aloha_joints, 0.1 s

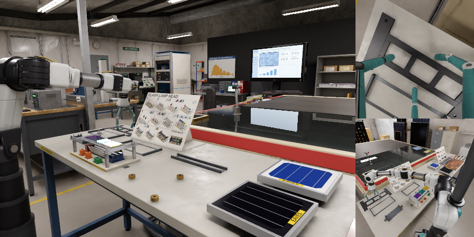R joints 83 18 -84 35 -91 80 -47, 755 -118 26, 7 14 -99, -44 -88 -15, 110, tips 0 -62 200, 53 31 200, -53 30 200. Torso joints 379. Base. Camera -689 -1016 374, 93 32 -18, 32 -95 -2
[1.457, 0.314, -1.463, 0.612, -1.593, 1.391, -0.822, 0.63, 0.000, -0.062, 0.200, 0.053, 0.031, 0.200, -0.053, 0.030, 0.200, 0.379, 0.000, 0.000, 0.000]

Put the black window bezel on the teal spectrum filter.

[1.444, 0.309, -1.464, 0.604, -1.596, 1.374, -0.826, 0.63, 0.000, -0.062, 0.200, 0.053, 0.031, 0.200, -0.053, 0.031, 0.200, 0.379, 0.000, 0.000, 0.000]
